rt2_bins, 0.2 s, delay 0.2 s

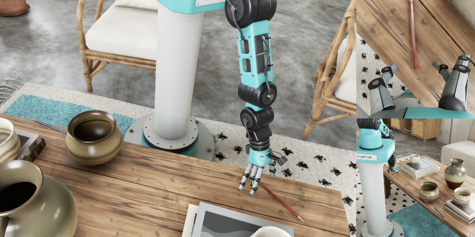R 14 573 415, -4 44 -90, 99 12 1, 72, tips 0 -47 122, 19 83 112, 0 40 123, -19 86 108. Camera 584 856 1158, -43 -60 -67, -85 53 8

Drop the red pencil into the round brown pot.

0 128 128 126 128 128 128 150 128 132 128 128 128 128 128 122 128 128 128 128
